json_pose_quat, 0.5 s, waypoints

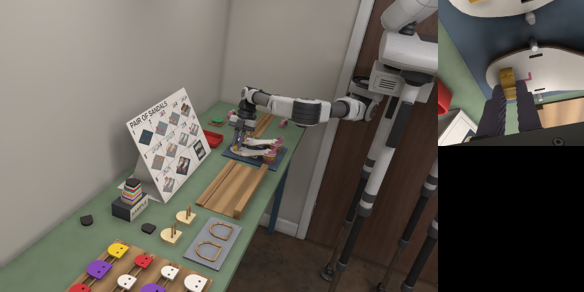R 691 156 40, 1 35 -94, -100 0 -1, 14. Base. Camera 308 1489 761, 29 -83 -47, -92 -38 11
{"arm": {"position": [0.691, 0.156, 0.040], "rotation": [0.132, -0.695, 0.696, 0.122], "gripper": 0.014}, "base": [0.000, 0.000, 0.000]}

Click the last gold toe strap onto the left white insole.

{"arm": {"position": [0.691, 0.156, 0.042], "rotation": [0.127, -0.695, 0.698, 0.122], "gripper": 0.008}}
